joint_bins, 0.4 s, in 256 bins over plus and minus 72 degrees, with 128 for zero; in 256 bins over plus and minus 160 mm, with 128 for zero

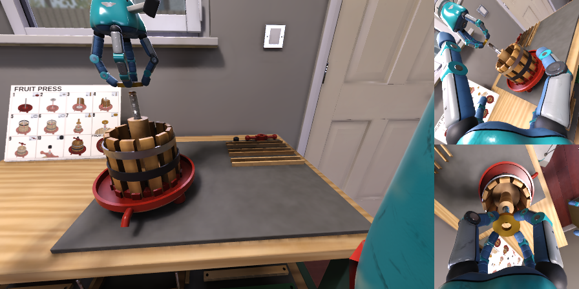R joints 105 54 -90 88 111 -84 -7, 507 -198 283, 0 1 -100, 51 86 0, 41, tips 0 -26 123, 25 0 123, 0 29 123, -29 0 122. L joints 39 38 -42 103 -68 35 -152, 457 12 216, 13 -98 -13, -99 -12 -8, 120, tips 0 67 123, 93 0 112, 0 -66 123, -93 0 112. Torso joints 431. Base. Head -46 24. Camera 141 -66 298, 63 -66 -41, -72 -70 0

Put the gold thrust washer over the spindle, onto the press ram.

125 128 127 129 126 132 128 53 128 128 128 128 128 128 128 128 128 128 128 128 128 128 128 128 128 128 128 242 128 128 128 128 128 128 128 128 128 128 128 128 128 128 128 128 128 128
